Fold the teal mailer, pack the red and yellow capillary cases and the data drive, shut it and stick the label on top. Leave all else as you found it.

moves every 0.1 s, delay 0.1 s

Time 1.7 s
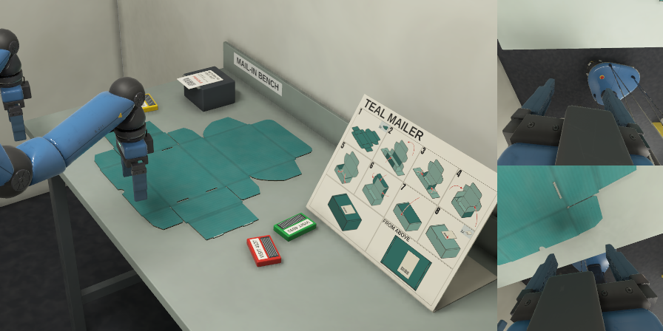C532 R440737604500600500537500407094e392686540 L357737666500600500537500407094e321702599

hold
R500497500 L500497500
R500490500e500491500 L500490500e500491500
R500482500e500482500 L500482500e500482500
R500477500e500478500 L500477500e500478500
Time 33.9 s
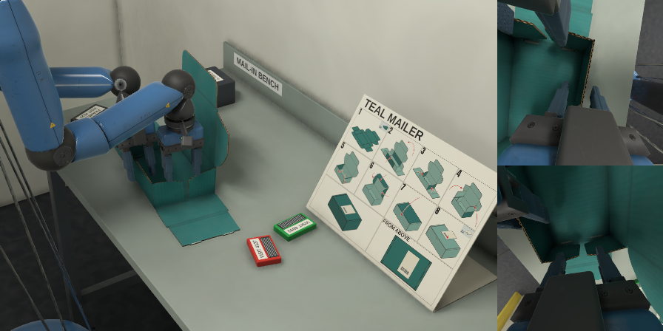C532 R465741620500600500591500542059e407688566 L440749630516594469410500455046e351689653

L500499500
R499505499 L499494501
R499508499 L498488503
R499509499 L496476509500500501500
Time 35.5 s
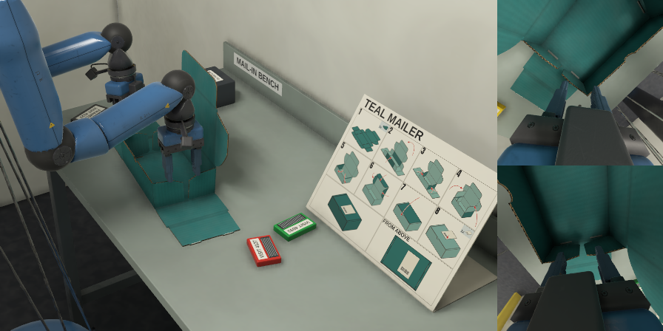C532 R465741620501600500591499542058e407688566 L430735668510599489453495412046e348689653

L493500534504482506500
L493500534504482506500
L493501534504483505500
L494505535503483504500
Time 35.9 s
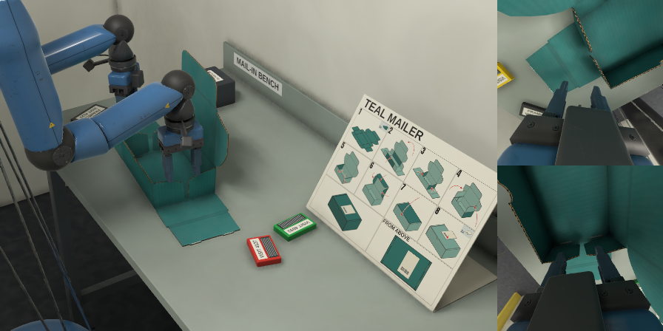C532 R465741620501600500591499542058e407688566 L426735683504600496478497402046e351689654

L495509535502482503500
R498510499 L496515536502481502500
L497520537501482501500
L498523537501482501500
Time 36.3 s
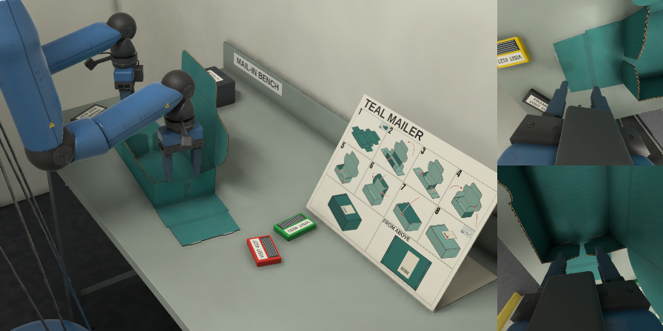C532 R465741620501600500591499542058e407688566 L423740699500600499506499400046e355688657

L498523536501482501500
L497523536500482500500
L498523534500483500500
L499522524501488500500
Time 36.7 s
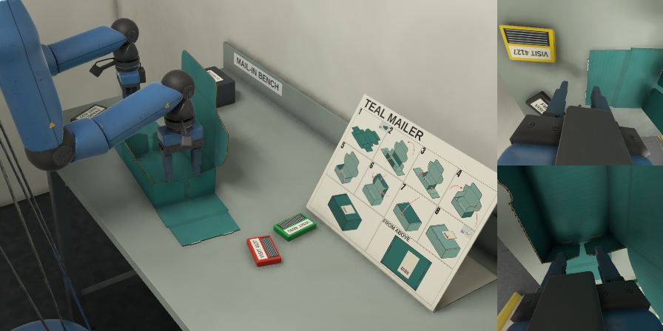C532 R465741620501600500591499542058e407688566 L422751717500600499536499407046e362687665

L501520512501494500500
L501517504501497500500
L501513501
L501508500
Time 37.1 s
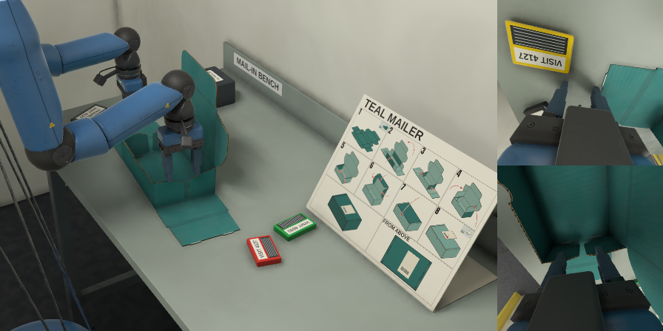C532 R465741620501600500591499542057e407688566 L421759720500600500542500409046e364686667

hold
hold
R498511499 L501502496500499500500
R498512499 L502502492
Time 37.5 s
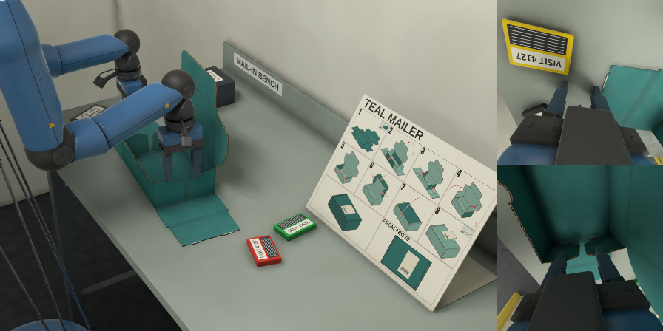C532 R465741620501600500591499542057e407688566 L421759720500600500542500409046e364686667

R498513498 L503502491500499500500
L503502493
L502501495
L502500497
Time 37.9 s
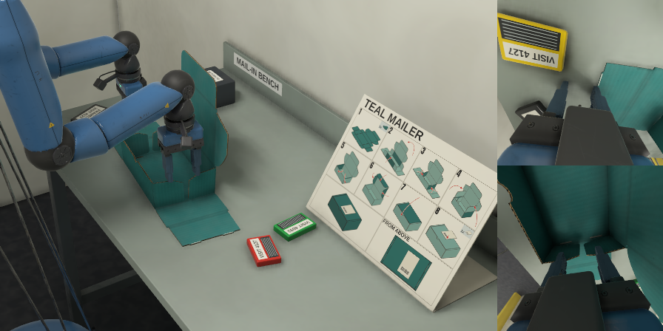C532 R465741620501600500591499542057e407688566 L422759717500600500544500410045e363687665

L502498497
L502495497
L502491497
L503488496
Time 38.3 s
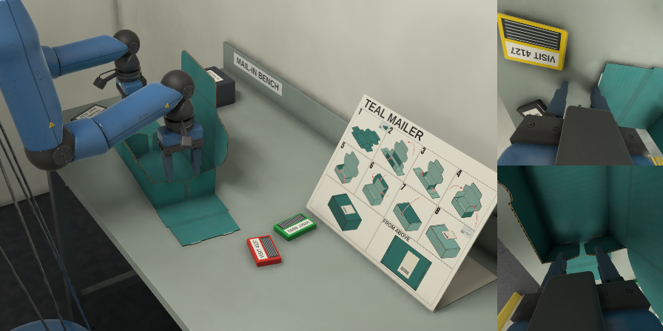C532 R465741620501600500591499542057e407688566 L422758717500600501544501410045e363687665

L504485494
L505483492498500500500
L506484489495500498500
L507486487492501496500
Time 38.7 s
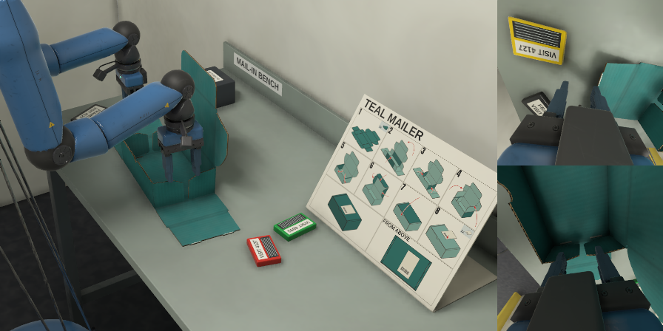C532 R465741620501600500591499542057e407688566 L423750715501600498544498410044e362687664

L509489485488501495500
L510493482486500494500
L511497479485500493500
L511501479485500493500
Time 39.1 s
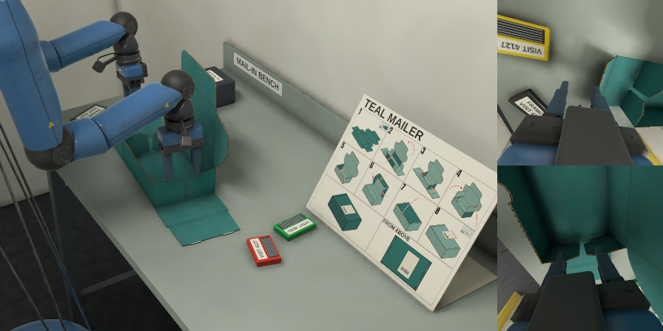C532 R465741620501600500591499542057e407688566 L426746709509598483543481412045e362687665

L510506481486500494500
L509512483489500495500
L508516487492500496500
L506517491495501498500
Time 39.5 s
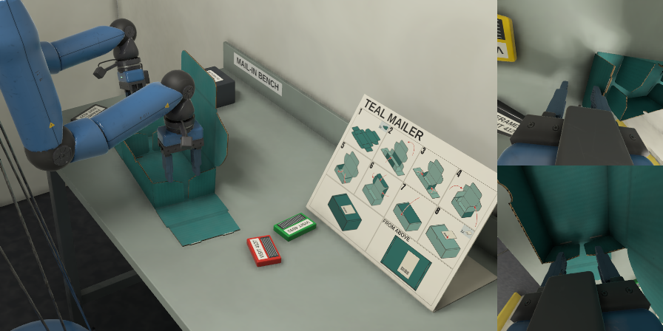C532 R465741620501600500591499542057e407688566 L430750701518592464540460418046e363687667

L504511495497500499500
L502504498499500500500
hold
hold
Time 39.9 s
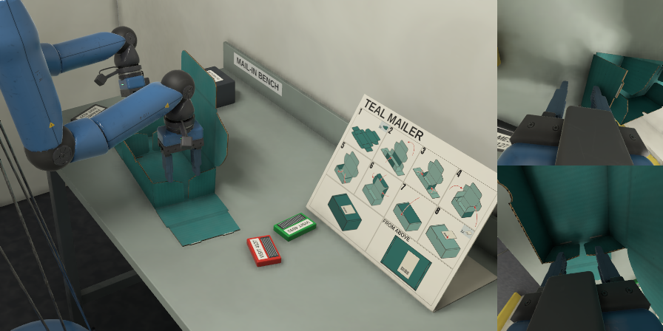C532 R465741620501600500591499542057e407688566 L430753700519590461539457419046e364686667

L504495495499498496500
L506488490498497491500
L509483485499495488500
L512481481499494487500
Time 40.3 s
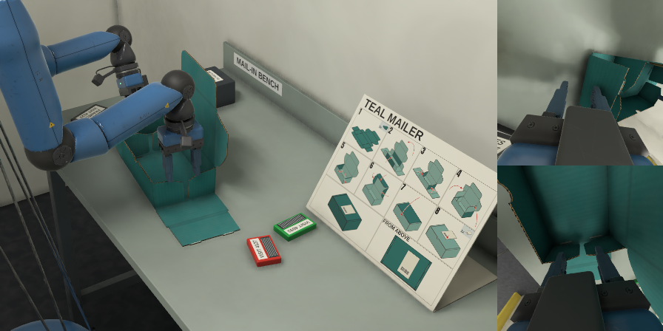C532 R465741620501600500591499542057e407688566 L432749697528588461538452421046e361687665

L515483476501493487500
L517486474503492487500
L517490472507492489500
L518494472511493491500
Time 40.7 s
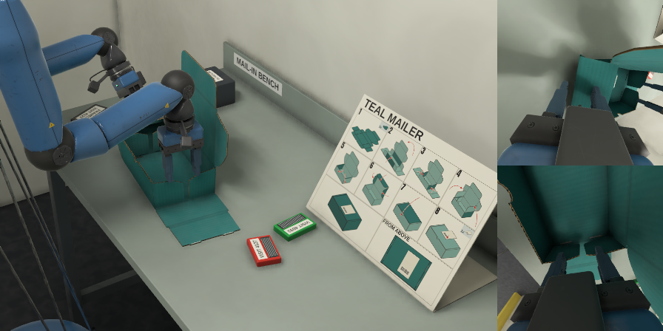C532 R465741620501600500591499542057e407688566 L437742687549581468537448423046e351689655

L518499473514494493500
L517502475516495496500
L514502479518496499500
L512502484518498501500
